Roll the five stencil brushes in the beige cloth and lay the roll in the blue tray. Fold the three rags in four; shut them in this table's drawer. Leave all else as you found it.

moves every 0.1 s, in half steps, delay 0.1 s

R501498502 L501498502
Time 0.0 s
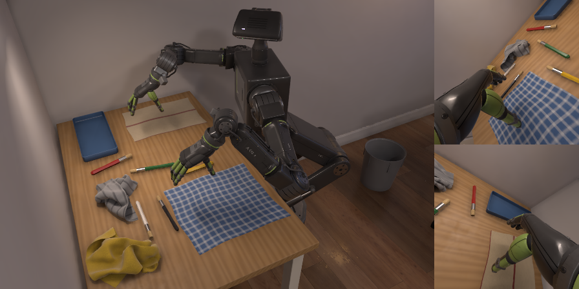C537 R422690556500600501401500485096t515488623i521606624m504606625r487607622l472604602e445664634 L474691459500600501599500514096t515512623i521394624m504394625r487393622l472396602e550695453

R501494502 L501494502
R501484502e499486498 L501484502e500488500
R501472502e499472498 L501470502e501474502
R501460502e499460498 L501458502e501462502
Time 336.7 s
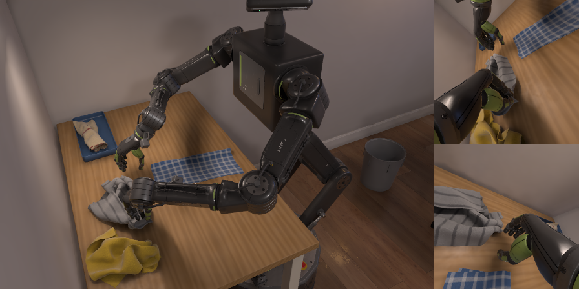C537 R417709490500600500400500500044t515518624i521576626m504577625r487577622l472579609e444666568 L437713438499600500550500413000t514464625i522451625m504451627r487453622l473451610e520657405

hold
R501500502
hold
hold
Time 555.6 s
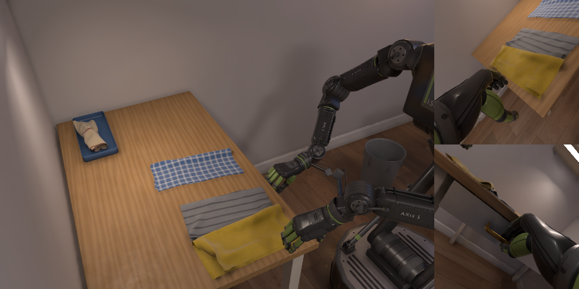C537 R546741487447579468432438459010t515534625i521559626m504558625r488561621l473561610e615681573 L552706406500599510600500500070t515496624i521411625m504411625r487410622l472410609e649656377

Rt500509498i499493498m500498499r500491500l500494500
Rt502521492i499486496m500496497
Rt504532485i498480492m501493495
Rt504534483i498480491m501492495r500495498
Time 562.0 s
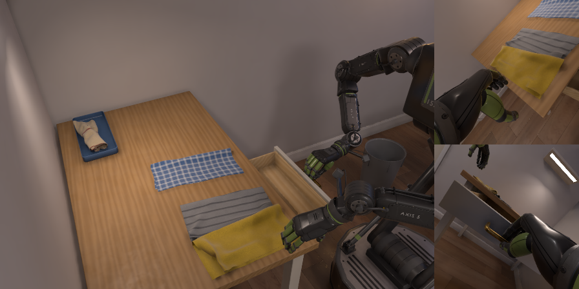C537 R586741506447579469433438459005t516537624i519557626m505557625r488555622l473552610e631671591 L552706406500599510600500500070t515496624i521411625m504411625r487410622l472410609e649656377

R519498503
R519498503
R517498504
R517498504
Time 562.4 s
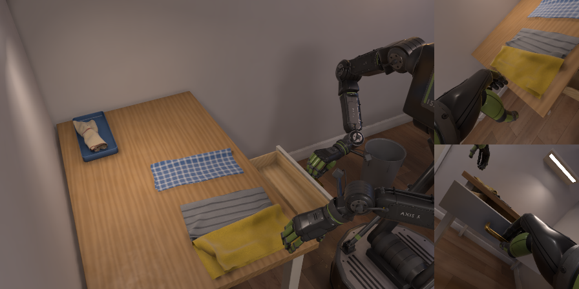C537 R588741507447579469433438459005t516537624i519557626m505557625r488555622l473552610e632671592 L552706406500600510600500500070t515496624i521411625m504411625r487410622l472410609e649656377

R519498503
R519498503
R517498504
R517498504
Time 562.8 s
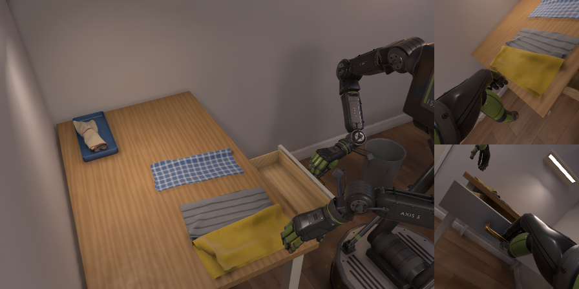C537 R590741508447579469433438459005t516537624i519557626m504557625r488555622l473552610e633670593 L552706406500600510600500500070t515496624i521411625m504411625r487410622l472410609e649656377

R519498503
R519498503
R517498504
R517498504
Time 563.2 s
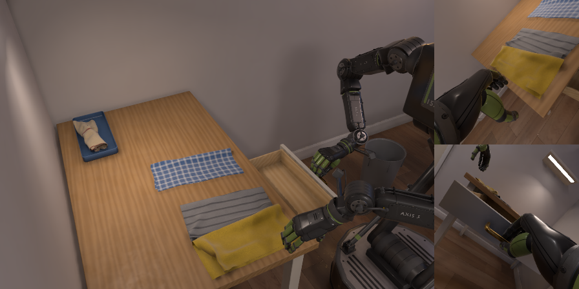C537 R593741509447579469433438459005t516537624i519557626m505557625r488555622l473552610e634670593 L552706406500600510600500500070t515496624i521411625m504411625r487410622l472410609e649656377

R517498504
R517498504
R517498504
R519498503
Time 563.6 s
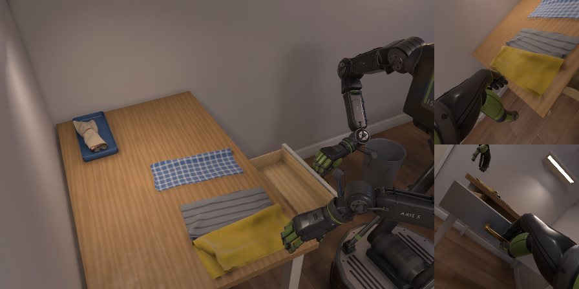C537 R594741510447579469433438459005t516537624i519557626m505557625r488555622l473552610e634669594 L552706406500600510600500500070t515496624i521411625m504411625r487410622l472410609e649656377

R519498503
R519498503
R517498504
R516498502
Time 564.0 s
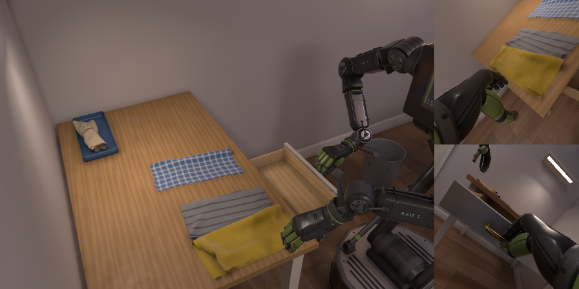C537 R597741511447579469433438459005t516537624i519557626m504557625r488555622l473552610e635669594 L552706406500600510600500500070t515496624i521411625m504411625r487410622l472410609e649656377

R516498502
R519498503
R519498503
R519498503
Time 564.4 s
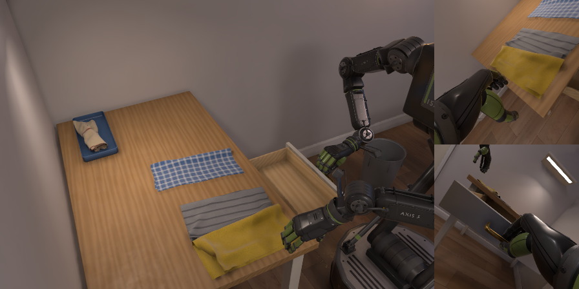C537 R599741513447579469433438459005t516537624i519557626m504557625r488555622l473552610e636668595 L552706406500600510600500500070t515496624i521411625m504411625r487410622l472410609e649656377

R519498503
R519498503
R519498503
R519498503
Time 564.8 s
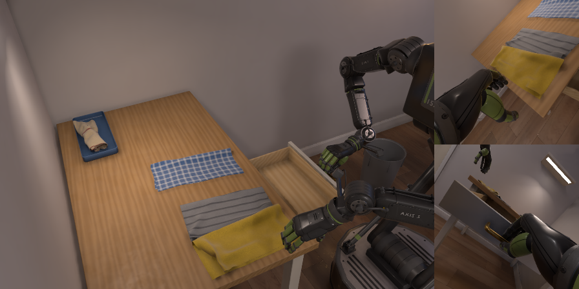C537 R601741514446579469433438459005t516537624i519557626m504557625r488555622l473552610e636668595 L552706406500600510600500500070t515496624i521411625m504411625r487410622l472410609e649656377

R519498503
R516498502
R516498502
R519498503
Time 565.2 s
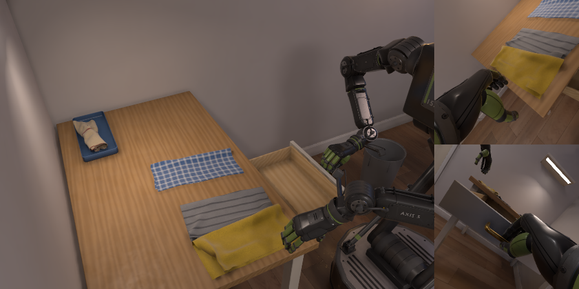C537 R604741515447579469433438459005t516537624i519557626m504557625r488555622l473552610e637668596 L552706406500600510600500500070t515496624i521411625m504411625r487410622l472410609e649656377

R519498503
R519498503
R519498503
R519498503
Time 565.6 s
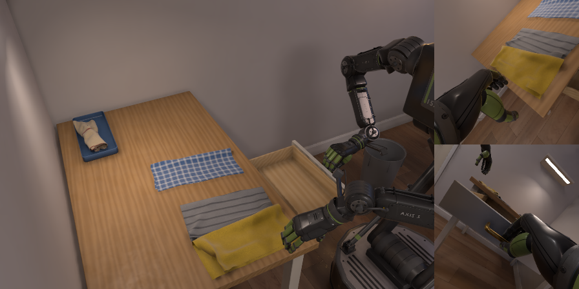C537 R606741516447579469433438459005t516537624i519557626m504557625r488555622l473552610e638667596 L552706406500600510600500500070t515496624i521411625m504411625r487410622l472410609e649656377

R516498502
R516498502
R519498503
R519498503
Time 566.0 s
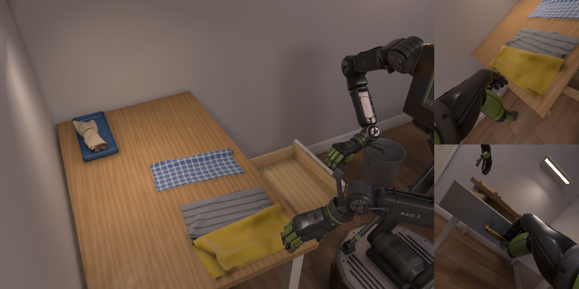C537 R608741517447579469433438459005t516537624i519557626m504557625r488555622l473552610e639667596 L552706406500600510600500500070t515496624i521411625m504411625r487410622l472410609e649656377

R519498503
R519498503
R519498503
R519498503
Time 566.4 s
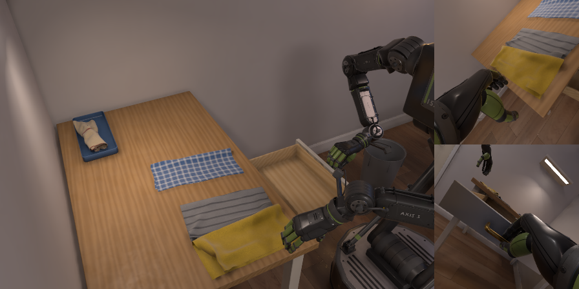C537 R611741518447579469433438459005t516537624i519557626m504557625r488555622l473552610e639666597 L552706406500600510600500500070t515496624i521411625m504411625r487410622l472410609e649656377

R518498502
R516498502
R519500503
Rr500494497
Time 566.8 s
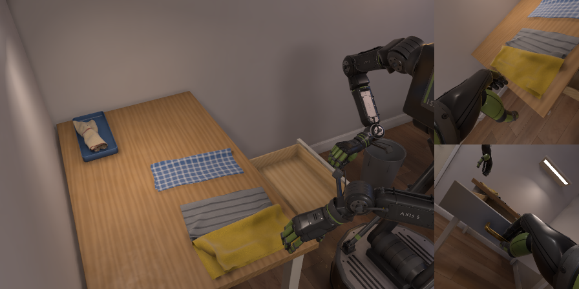C537 R612741518446578469433438460005t516538624i519558627m504558626r488556622l473552610e640666597 L552706406500599510600500500070t515496624i521411625m504411625r487410622l472410609e649656377

hold
R502498499500500500500
R502498499
hold
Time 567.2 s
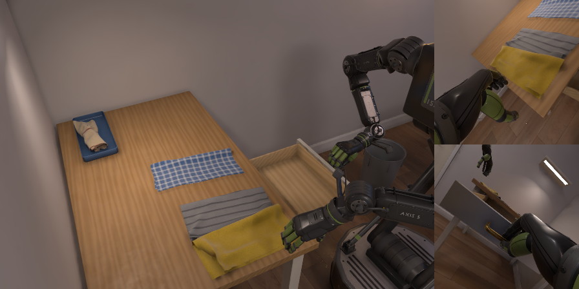C537 R612741519446578469433438459005t517539623i519559627m504559626r487556622l473552610e640666597 L552706406500600510600500500070t515496624i521411625m504411625r487410622l472410609e649656377

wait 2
Rt502520491i501485494m500493496r501496499
Rt500505498i500496499m500498499r500499500
Rt500499500i500502500m500502500r500502500l500502500
Rt500497500i499503500m500504500r500504500l500504500
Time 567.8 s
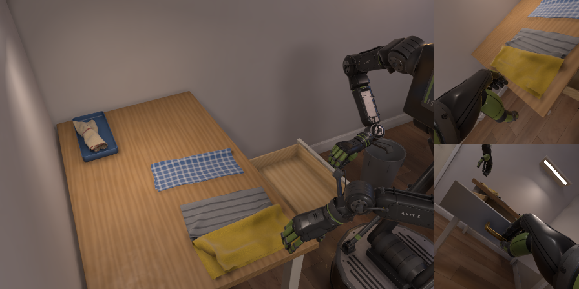C537 R612741519446578469433438459007t517538624i519560627m504559626r487557622l473552610e640666597 L552706406500599510600500500070t515496624i521411625m504411625r487410622l472410609e649656377

Rt500494500i499508500m500506500r500503499l500508500
Rt499480500i500517498m500519499r500517499l500519500
Rt499480501i502517498m500513499r501513499l499519500
Rt499485500i502510498m500510499r501510500l500514500
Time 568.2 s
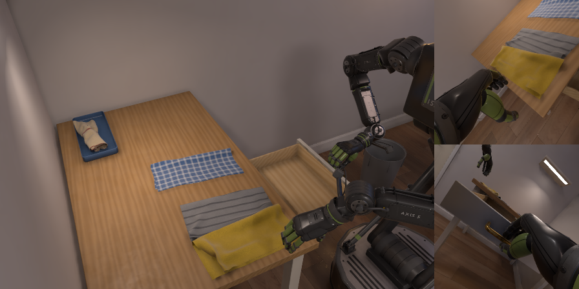C537 R612741519446578469433438460021t516531624i518568627m504567626r487563622l473561610e640666597 L552706406500600510600500500070t515496624i521411625m504411625r487410622l472410609e649656377

Ri502502500r500507500l500510499
Rt500499500r500505500
hold
hold
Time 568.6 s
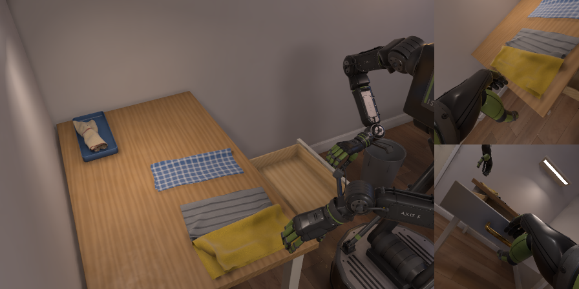C537 R612741519446578469433438460046t515517624i521578626m504577625r487577621l473579609e640666597 L552706406500600510600500500070t515496624i521411625m504411625r487410622l472410609e649656377

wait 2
R502496499
R504492500
R508488503
R512484504
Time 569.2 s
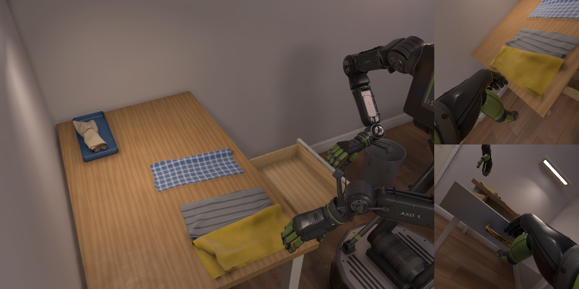C537 R612741519446578469433438460045t515517624i521577626m504577625r488577621l473579609e640666597 L552706406500600510600500500070t515496624i521411625m504411625r487410622l472410609e649656377

R515480505
R516476507498500501500
R516468507496498501500
R508450503496500506500
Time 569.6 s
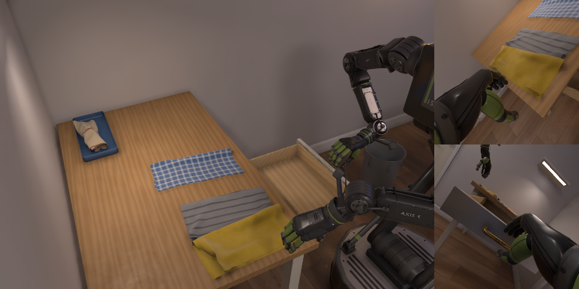C537 R615736520446578468433437460045t515517624i521577626m504577625r488577621l473579609e639662599 L552706406500600510600500500070t515496624i521411625m504411625r487410622l472410609e649656377

R500438500495500508500
R495442498
R484452493497498503500
R466464485499498503500
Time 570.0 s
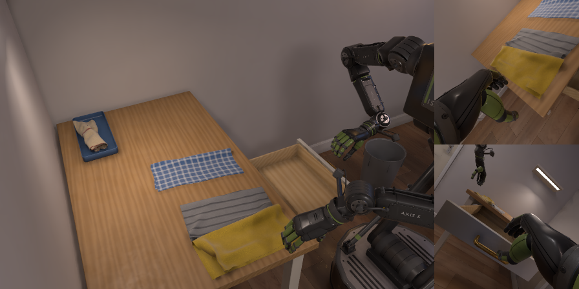C537 R615726520443575466435434462045t515517624i521577626m504577625r488577621l473579609e637657601 L552706406500600510600500500070t515496624i521411625m504411625r487410622l472410609e649656377

R449474475
R439478470500496500500
R434478468
R436480469500496500500
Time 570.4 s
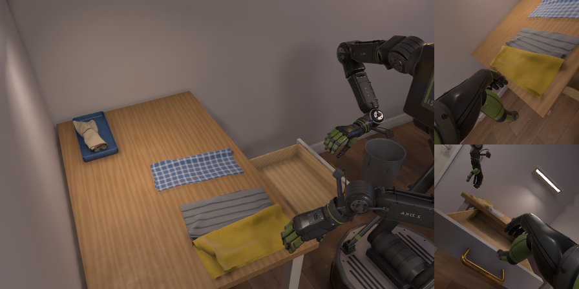C537 R605720516443574464437433461045t515517624i521577626m504577625r488577621l473579609e632653601 L552706406500600510600500500070t515496624i521411625m504411625r487410622l472410609e649656377

R443482469502496499500
R445482468503494497500
R446482465504494494500
R448482465505494492500
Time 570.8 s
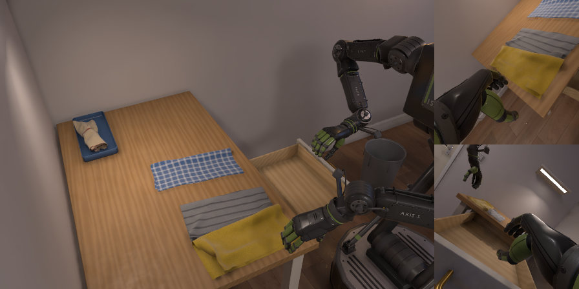C537 R590716508447576463437435457045t515517624i521577626m504577625r488577621l473579609e626652599 L552706406500600510600500500070t515496624i521411625m504411625r487410622l472410609e649656377

R449482462505494490500
R448482460506494489500
R449482458506496489500
R451482457508494488500
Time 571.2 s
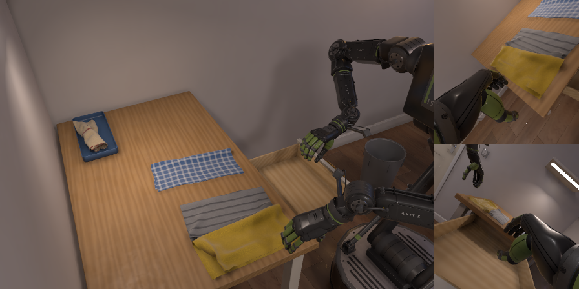C537 R578713500455582464434442452045t515517624i521577626m504577625r488577621l473579609e622654597 L552706406500600510600500500070t515496624i521411625m504411625r487410622l472410609e649656377

R451482457508494486500
R453482456508494486500e459510473
R452484454508494486500
R451484452508494486500
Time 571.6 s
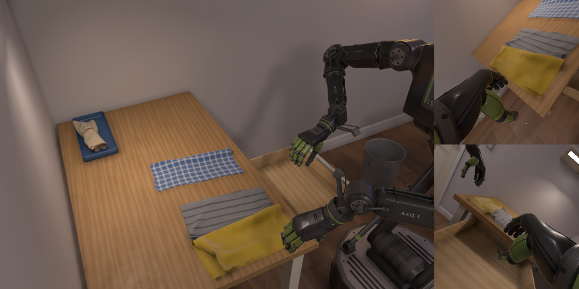C537 R568710490464588467432452445045t515517624i521577626m504577625r488577621l473579609e614657591 L552706406500600510600500500070t515496624i521411625m504411625r487410622l472410609e649656377

R452482450509494486500
R450480444511494485500
R450480438511494485500
R450480433511494483500
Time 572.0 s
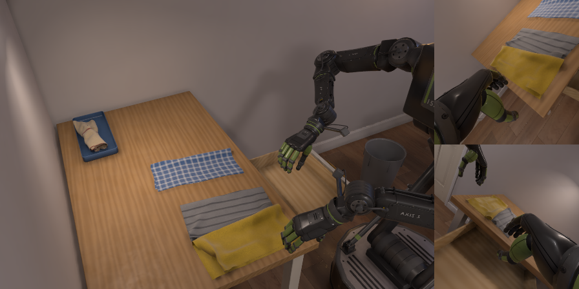C537 R558707481474592472430462440045t515517624i521577626m504577625r488577621l473579609e605659583 L552706406500600510600500500070t515496624i521411625m504411625r487410622l472410609e649656377

R452482433512494482500
R455480434512492482500e437484421
R457482435512492482500
R459482439511494485500
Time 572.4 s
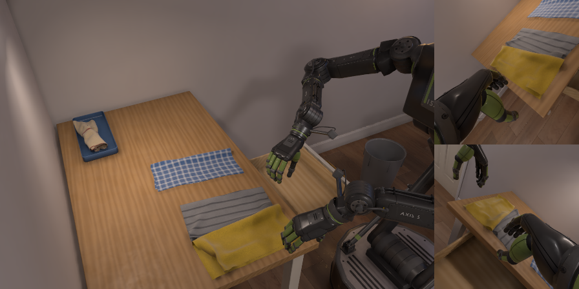C537 R548704467488597479430477433045t515517624i521577626m504577625r488577621l473579609e592658567 L552706406500600510600500500070t515496624i521411625m504411625r487410622l472410609e649656377

R464484441509496486500
R469484448510496487500
R474486456509496490500
R481490467508496493500
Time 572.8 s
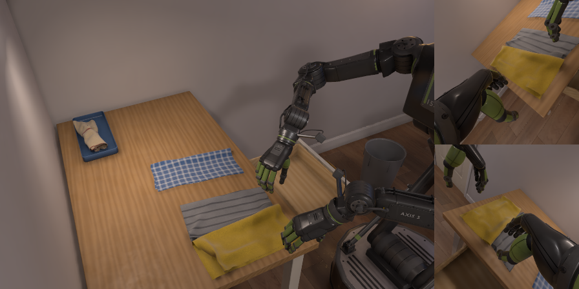C537 R539701453501599488431492428045t515517624i521577626m504577625r488577621l473579609e582654547 L552706406500599510600500500070t515496624i521411625m504411625r487410622l472410609e649656377

R489492477505498496500
R496494489
hold
hold
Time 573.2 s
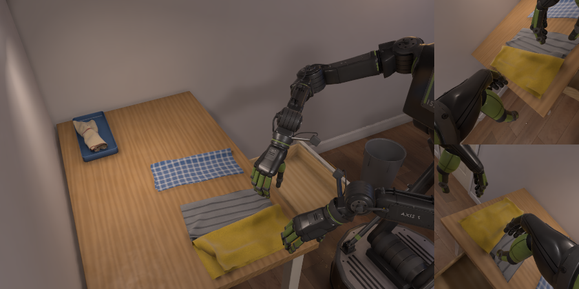C537 R537700449504600491432496427045t515517624i521577626m504577625r488577621l473579609e580653543 L552706406500599510600500500070t515496624i521411625m504411625r487410622l472410609e649656377

hold
B502499500
R502498499 B509496500
B521490500
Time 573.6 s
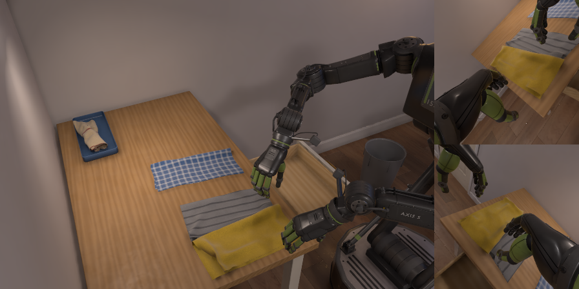C537 R536700449503600491432496427045t515517624i521577626m504577625r488577621l473579609e580653543 L552706406500599510600500500070t515496624i521411625m504411625r487410622l472410609e649656377

R496502500499500498500 B534484499
B541481499
B542480499
B538482499
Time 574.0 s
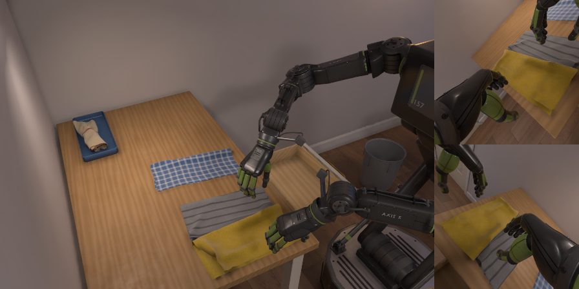C537 R522700449504600491431496427045t515517624i521577626m504577625r488577621l473579609e566653542 L538706406500599510600500500070t515496624i521411625m504411625r487410622l472410609e635656377

B529486499
B516492499
hold
hold
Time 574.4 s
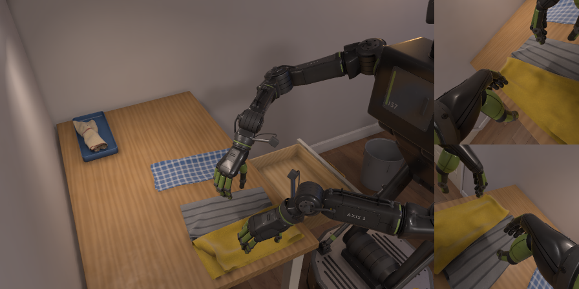C537 R507701450504599491431496427045t515517624i521577626m504577625r488577621l473579609e552653544 L522706407501600510600499499070t515496624i521411625m504411625r487410622l472410609e621656377

hold
hold
hold
hold
